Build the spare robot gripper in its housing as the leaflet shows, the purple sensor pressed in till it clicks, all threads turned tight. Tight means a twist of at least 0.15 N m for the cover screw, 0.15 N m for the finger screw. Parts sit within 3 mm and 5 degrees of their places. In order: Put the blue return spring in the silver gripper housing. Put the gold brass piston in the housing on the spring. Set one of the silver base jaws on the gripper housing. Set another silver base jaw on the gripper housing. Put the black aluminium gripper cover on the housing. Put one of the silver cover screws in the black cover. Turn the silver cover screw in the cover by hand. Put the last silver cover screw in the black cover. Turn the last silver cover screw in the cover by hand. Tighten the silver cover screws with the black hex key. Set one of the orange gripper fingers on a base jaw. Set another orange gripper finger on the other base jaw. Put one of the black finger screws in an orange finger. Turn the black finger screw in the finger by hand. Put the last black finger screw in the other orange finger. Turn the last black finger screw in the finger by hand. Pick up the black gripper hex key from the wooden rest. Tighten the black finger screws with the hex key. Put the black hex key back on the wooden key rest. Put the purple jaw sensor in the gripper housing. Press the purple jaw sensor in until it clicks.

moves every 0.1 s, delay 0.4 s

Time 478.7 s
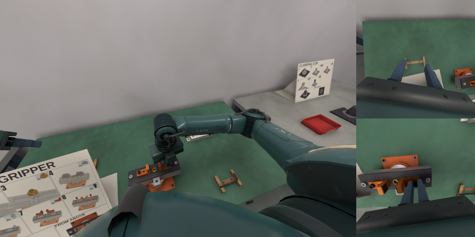C543 R496620307500600500597500525012e568576318 L382586306501587550600499499047e371539204 E483543

R500501501500554500500
R500501501500550500500
R500501501500532500500
hold
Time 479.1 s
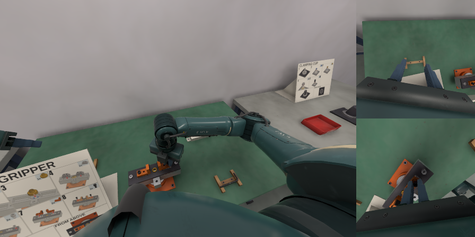C543 R496620307500600500585500448012e568579317 L382586306501587550600499499047e371539204 E483543

hold
hold
R500501501500477500510
R500501500500455500507
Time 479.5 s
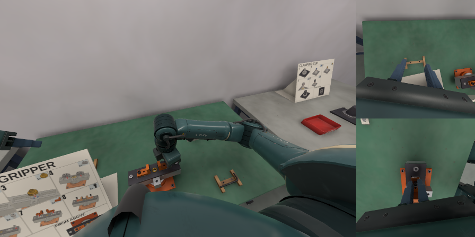C543 R496620307500600501551500414012e567583314 L382586306501587550600499499047e371539204 E483543

R500501500501446500500
R500499500501445500500
R500499500501445500500
R500500500500445500500
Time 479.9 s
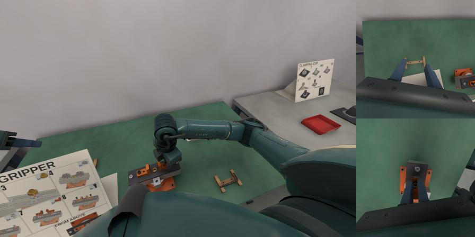C543 R496620307500600500576500435019e568580316 L382586306501587550600499500047e371539204 E483543

R500500500500445500500
R500500500501445500500
R500500500501446500500
R500500500501446500500
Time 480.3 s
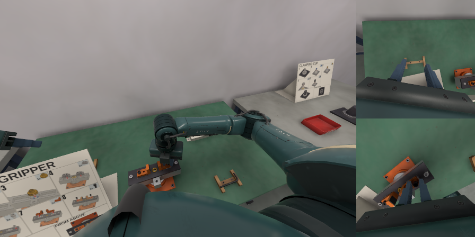C543 R496620307500600500600500501019e568576318 L382586306501587550600499500047e371539204 E483543

R500500500500445500500
R500500500500445500500
R500500500501446500500
R500500500501446500500
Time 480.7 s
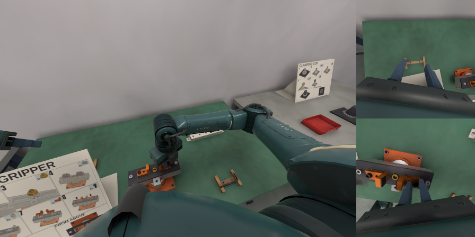C543 R496620307501600500561500579019e568569321 L382586306501587550600499500047e371539204 E483543

R500500500500445500500
R500500500500445500500
R500500500500445500500
R500500500501446500500
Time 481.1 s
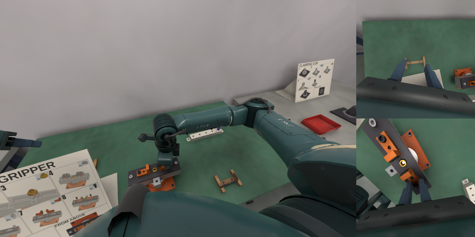C543 R496620307501600500484500599019e568565323 L382586306501587550600499499047e371539204 E483543

R500500500501446500500
R500500500500445500500
R500500500500445500500
R500500500501445500500
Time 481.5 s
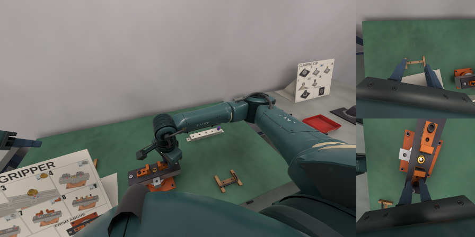C543 R496620307501600500423501564019e567562324 L382586306501587550600499499047e371539204 E483543

R500500499501445500500
R500500500500446499500
R500500500500446499500
R500500500500445500500
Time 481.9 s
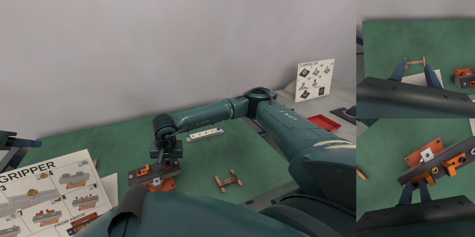C543 R496620307501600500401501488019e567558325 L382586306501587550600499499047e371539204 E483543

R500500500500445500500
R500500500501453500481
R500500500500491500500
R500500500500533500500
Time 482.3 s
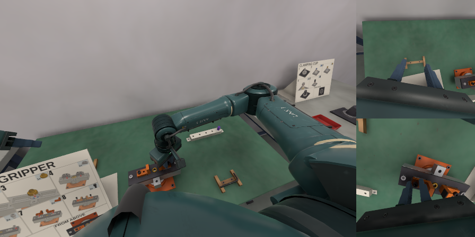C543 R496620307501600500449501414019e566553325 L382586306501587550600499500047e371539204 E483543

R501500500499553500500
R500500500499556500500e502506499
R500500500500556500500
R500500499500556500500
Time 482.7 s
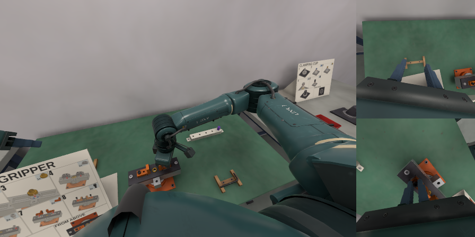C543 R496620307501600500472501404012e566552326 L382586306501587550600499499047e371539204 E483543

R500499499499556501500
R500499499499556501500
R500499500499556500500
R500499500499556500500
